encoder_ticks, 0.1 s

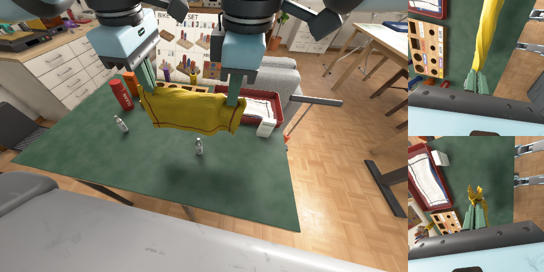R joints 148 12 -89 94 -66 94 -7, 436 8 245, 9 -1 -100, -100 0 -9, 2. L joints 144 44 -84 112 111 -102 -19, 435 188 243, 8 0 -100, -100 2 -8, 2. Torso joints 381. Base. Head 12 52. Camera 196 16 416, 60 13 -79, 21 -98 0
3730,2183,1036,3119,1297,3123,1970,2,3684,2546,1091,3324,3316,882,1828,2,381,0,0,2048,2186,2640

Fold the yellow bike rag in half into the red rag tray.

3730,2182,1036,3118,1296,3123,1970,0,3684,2546,1091,3324,3316,882,1828,0,381,18,-30,2048,2185,2640
